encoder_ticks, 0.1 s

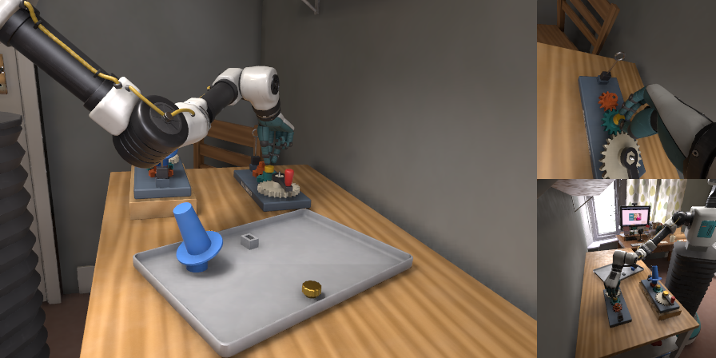R joints 24 40 84 36 -70 4, 539 -495 89, 0 0 -100, 99 -13 0, 5, tips 16 37 124, 24 57 125, 6 57 125, -10 40 66, -22 39 59. Torso joints 334. Base. Camera -465 -768 354, 92 25 -29, 27 -96 4
2318,2502,3009,2461,1256,2091,5,16,37,124,24,57,125,6,57,125,-10,40,66,-22,39,59,334,0,0,2048

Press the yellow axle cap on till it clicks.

2315,2498,3001,2458,1265,2087,8,15,35,124,24,58,126,6,57,125,-10,40,66,-21,39,59,334,0,0,2048
